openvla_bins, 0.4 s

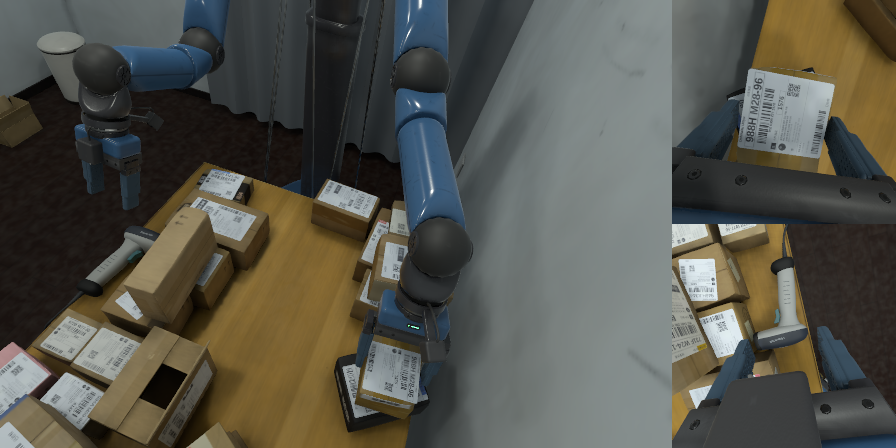R -419 -57 678, -24 83 51, -91 -38 18, 72. L 90 220 565, -19 85 49, -97 -25 7, 94. Camera 712, 11 -63 -77

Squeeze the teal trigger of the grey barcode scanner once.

128 128 128 128 128 128 194 131 114 120 128 128 128 255
